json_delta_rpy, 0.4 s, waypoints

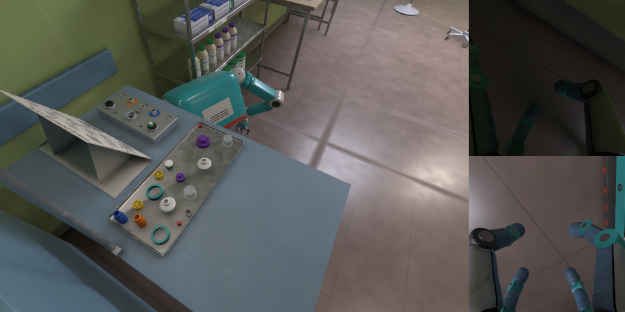R 86 -360 181, 1 1 -100, 87 49 1, 70, tips 0 -42 123, 41 0 123, 0 42 123, -42 0 123. L 274 695 146, 30 23 -93, 95 5 32, 27, tips 0 20 123, 94 0 111, 0 -20 123, -96 0 109. Base. Camera -807 567 1578, 43 -41 -81, -65 -76 3

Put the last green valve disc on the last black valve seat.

{"right": {"position": {"x": 0.0, "y": 0.0, "z": -0.1}, "grip": 0.55, "thumb": {"thumb_x": 0.0, "thumb_y": 0.2, "thumb_z": 0.0}, "index": {"index_x": -0.3, "index_y": 0.0, "index_z": 0.0}, "middle": {"middle_x": 0.0, "middle_y": -0.3, "middle_z": 0.0}, "ring": {"ring_x": 0.3, "ring_y": 0.0, "ring_z": 0.0}}, "left": {"position": {"x": 29.1, "y": -52.7, "z": -88.0}, "rotation": {"roll": -2.9, "pitch": -3.3, "yaw": 20.8}, "thumb": {"thumb_x": 0.0, "thumb_y": 0.4, "thumb_z": 0.4}, "index": {"index_x": 2.9, "index_y": 0.0, "index_z": -2.7}, "middle": {"middle_x": 0.0, "middle_y": -0.3, "middle_z": 0.1}, "ring": {"ring_x": -1.0, "ring_y": 0.0, "ring_z": -0.6}}}
